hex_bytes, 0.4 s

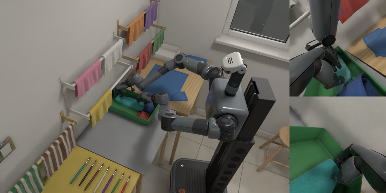R -119 1304 1384, -13 99 2, -99 -13 10, 22, tips 16 27 124, 25 65 125, 6 65 125, -14 64 121. L 71 1274 1301, -31 93 21, 77 37 -52, 23, tips 17 -26 124, 25 -65 125, 6 -65 124, -14 -65 121. Base. Camera 1346, 5 68 73, 100 -7 0

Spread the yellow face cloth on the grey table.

81D83E6876B37FF815B7780E8228017FE82580080082780080083580077585F5748AA7DC7B9ABC7FE8228018097CD8008007C98027F87CD802800800800
